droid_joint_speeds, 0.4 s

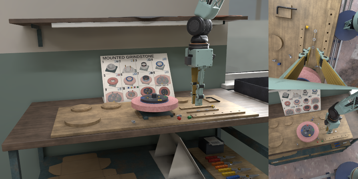R joints -31 27 125 0 28 122, 542 313 75, 0 0 -100, -100 1 0, 24. Torso joints 25. Base. Camera -508 852 381, 95 -21 -21, -23 -97 -3

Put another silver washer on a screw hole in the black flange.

[0.01, 0.11, 0.03, 0.00, -0.14, -0.01, 0.86, 0.000, 0.000, 0.000, 0.000]
